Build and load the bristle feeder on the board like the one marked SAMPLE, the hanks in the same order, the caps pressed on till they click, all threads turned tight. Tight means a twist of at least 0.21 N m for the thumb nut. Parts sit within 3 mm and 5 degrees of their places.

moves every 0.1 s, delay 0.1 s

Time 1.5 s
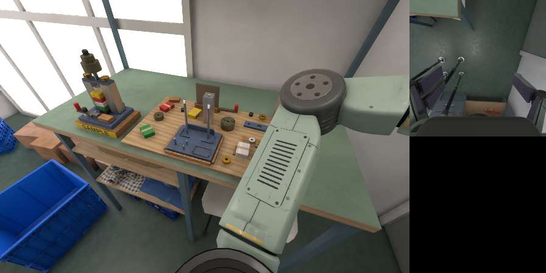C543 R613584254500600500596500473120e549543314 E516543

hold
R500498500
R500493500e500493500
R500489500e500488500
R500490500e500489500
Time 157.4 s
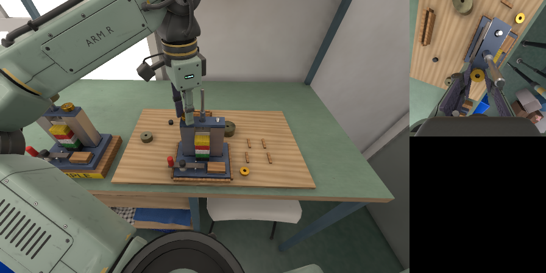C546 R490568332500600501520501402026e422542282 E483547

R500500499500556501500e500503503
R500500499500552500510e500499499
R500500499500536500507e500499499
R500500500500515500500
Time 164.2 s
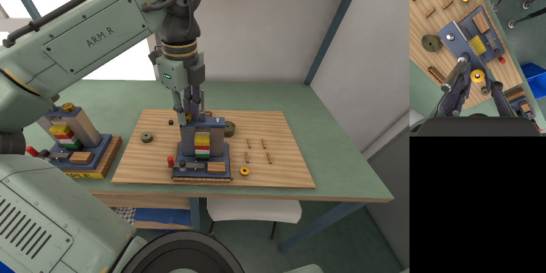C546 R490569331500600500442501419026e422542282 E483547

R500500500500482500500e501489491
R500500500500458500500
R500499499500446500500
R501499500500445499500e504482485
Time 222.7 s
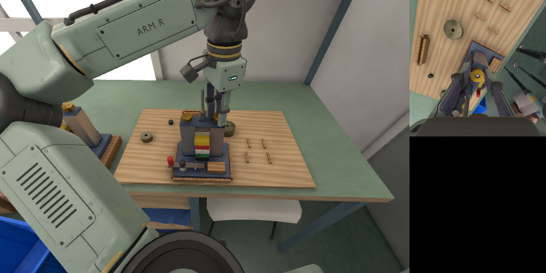C546 R510569331500600501522501403026e433541297 E483547

R500500500500556500500e500504503
R500500500500556501500e500500500
R500500500500555501500e500502502
R500500500500552500500e500502501
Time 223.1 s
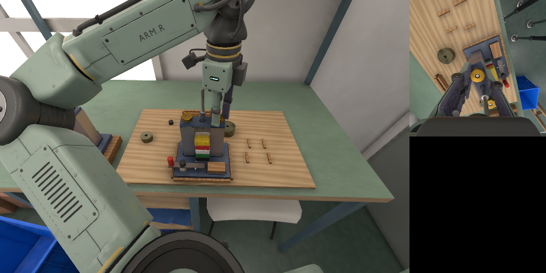C546 R510569331500600501443501418026e433542298 E483547

R500500500500533500500
R500500500500512500500
Re500498499
hold
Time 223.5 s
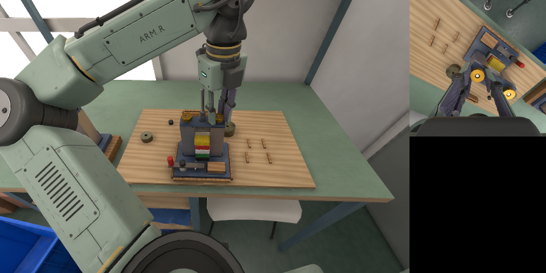C546 R510569331500600501415501447026e433543298 E483547

hold
R500500500500504500510
R500499500500504500508
R500499500500483500500
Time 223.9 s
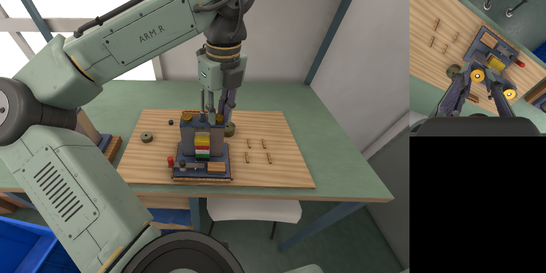C546 R510569331500600501414501450029e433543299 E483547

R501500500500458500500e499476481
R500500500500446500500
R500499500500446500500e500481484
R500500500500444499500e500492493
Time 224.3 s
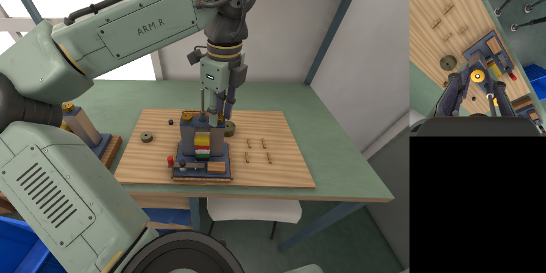C546 R510569331500600501458501409034e433533291 E483547

R500500500500445499500e499501500
R500500500500444499500e500501501
R500500501500447500478e500499500
R500500500500464500500
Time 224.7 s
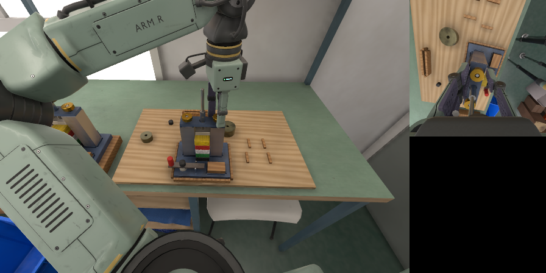C546 R510569331500600501538501407034e433533291 E483547

Re500504503
R500500500500516500500
R500500500500542500500
R500500500500554500500e501525520
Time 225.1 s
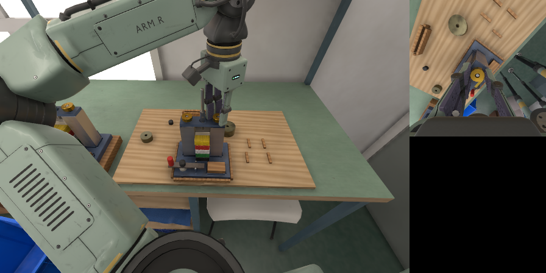C546 R510569331500600501542501409026e433539296 E483547

R500500500500556500500e501510508
R500500500500555501500e500501501
R500500500500555501500e500501501
R500500500500557500500e500499499
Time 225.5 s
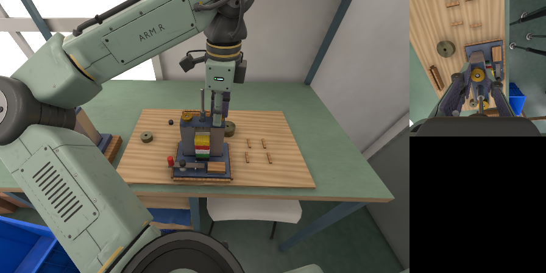C546 R510569331500600501461501408026e433542298 E483547

R500500500500552500500e499497497
R500500500500532500500
R500500499500513500500
hold
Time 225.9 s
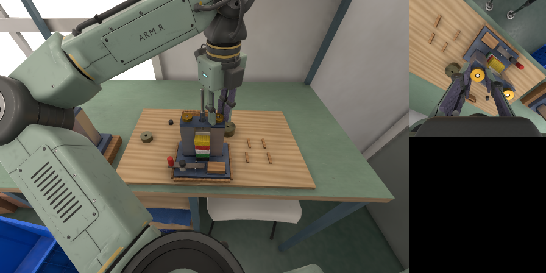C546 R510569331500600501416500445026e433542298 E483547

hold
R500499499500505500510
R500499499500504500508e500500500
R501499499500483500500e499488490
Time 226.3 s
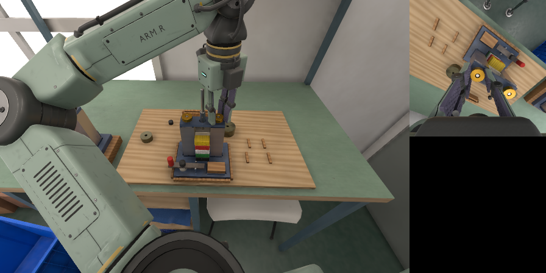C546 R509569331500600501414500450029e433542298 E483547

R501500500500459499500
R500500500500447499500
R500500500500447499476e500483486
R500500500500464500500
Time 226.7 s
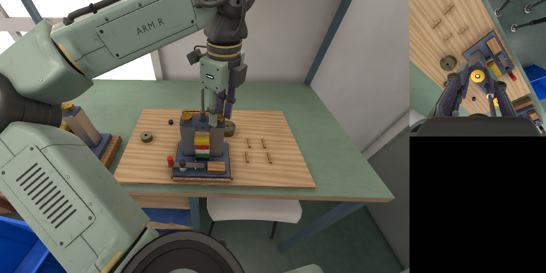C546 R510569331500600501457501410032e433534291 E483547

R500500500500483500500
R500500500500508500500
R500499500500527500500
R501499500500536500500e500520517
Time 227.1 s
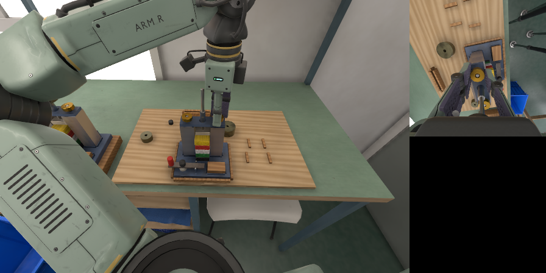C546 R510569331500600501468501405026e432536293 E483547

R501499499500538500500
R500499499500538500500e501518514
R501499499500536500500e501506505
R500499500500523500500e500497498
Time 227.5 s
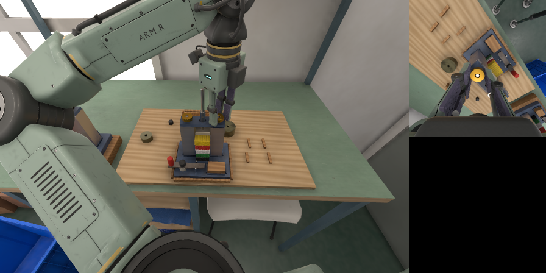C546 R510569331500600501424500435026e433542298 E483547

hold
hold
R500499499500501500500
R500499499500501500510
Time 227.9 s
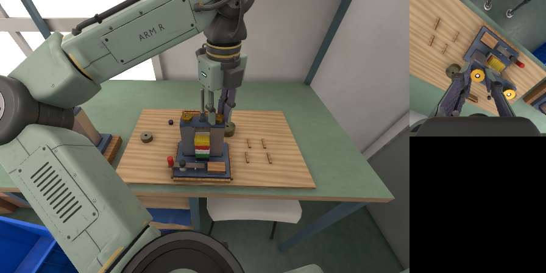C546 R510569331500600501416500446026e433541297 E483547

R500499499500501500508
hold
hold
hold
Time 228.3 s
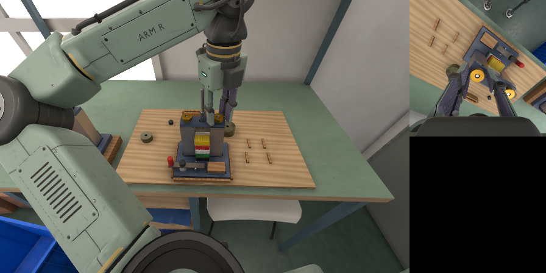C546 R510569331500600501416500447034e433541297 E483547

hold
R500494500
R501488501
R504484503500499500500
R509484506500498500536
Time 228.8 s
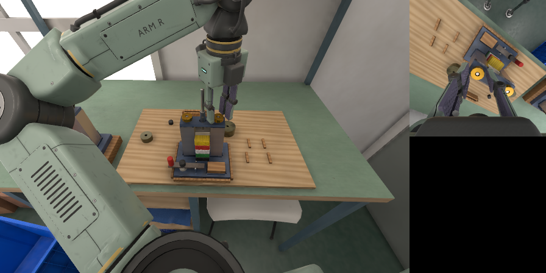C546 R510565331500600501416500446034e434539298 E483547

R517488513500496500500e518486509
R523495518500495500500e522486512
R526507522500494500500e523492516
R525519523500493500500e519500517
